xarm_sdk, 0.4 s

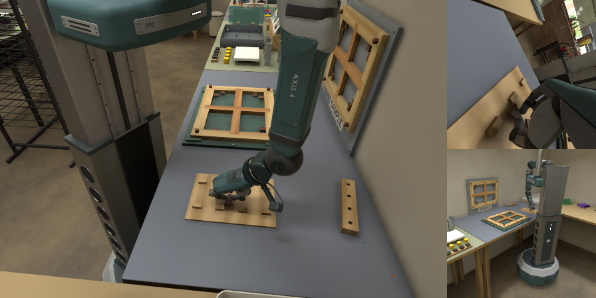R 307 25 815, -17 30 -94, -87 -49 0, 3, tips 18 33 106, 19 58 107, 6 44 63. Base. Camera 572 -390 1366, -45 65 -62, 82 57 1
arm.set_servo_cartesian([306.9, 24.8, 814.6, -179.8, 20.1, -60.7])
arm.set_gripper_position(24)
arm.move_thumb(17.7, 33.4, 106.1)
arm.move_index(18.7, 58.4, 107.3)
arm.move_middle(6.0, 43.8, 63.4)
base.move(0.0, 0.0, 0.0)

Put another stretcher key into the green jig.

arm.set_servo_cartesian([307.4, 24.9, 831.7, -179.9, 20.2, -60.8])
arm.set_gripper_position(0)
arm.move_thumb(17.7, 35.9, 105.1)
arm.move_index(18.7, 54.9, 106.3)
arm.move_middle(6.0, 44.4, 64.7)
